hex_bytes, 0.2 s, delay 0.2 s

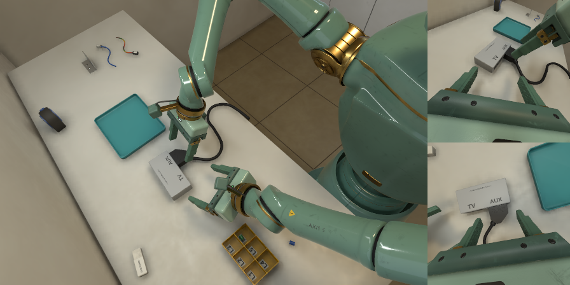R -160 637 375, -35 91 -23, -57 -1 82, 74. L -94 647 269, -72 50 48, 55 -1 83, 88. Camera 695, -10 85 51, 99 11 0

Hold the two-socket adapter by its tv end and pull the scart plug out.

8067FD8A280D8017E76FB800800800800800800333
